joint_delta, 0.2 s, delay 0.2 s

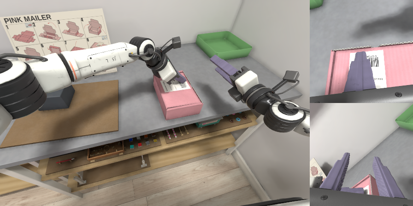R joints 17 80 -42 129 -34 -38 -22, 550 -303 976, 99 16 -6, 5 -62 -79, 50. L joints 86 -2 -96 56 -77 40 -30, 596 -200 880, 25 -65 -72, -97 -20 -15, 0. Torso joints 297. Base. Head -9 49. Camera 146 -11 1264, 65 -10 -75, -15 -99 0

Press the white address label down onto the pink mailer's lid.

R500501501499500502502500 L505504500506501509504540 B500500500
